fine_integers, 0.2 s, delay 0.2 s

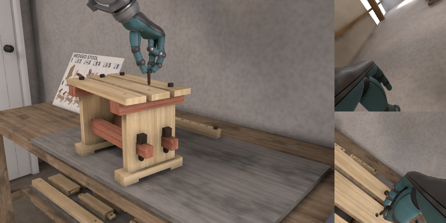R -66 -117 312, -5 -7 -100, 62 -79 2, 8, tips 15 34 124, 23 56 126, 6 58 125, -11 43 55. L 391 -264 987, 69 -72 0, 64 61 -47, 22, tips 16 -21 124, 15 -72 125, 7 -43 74, -10 -40 66. Base. Camera -875 -135 422, 96 -4 -27, -4 -100 0
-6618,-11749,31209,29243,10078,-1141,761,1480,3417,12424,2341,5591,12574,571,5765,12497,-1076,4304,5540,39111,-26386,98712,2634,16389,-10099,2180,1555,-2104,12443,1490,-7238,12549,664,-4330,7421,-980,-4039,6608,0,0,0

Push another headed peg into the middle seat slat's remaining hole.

-6523,-11756,30451,29298,10097,-970,0,1657,4302,12189,2188,4899,12333,572,5474,12386,-1028,4265,5561,39121,-26399,98705,2634,16386,-10101,2180,1555,-2104,12443,1490,-7238,12549,664,-4330,7421,-980,-4039,6608,1,-1,0
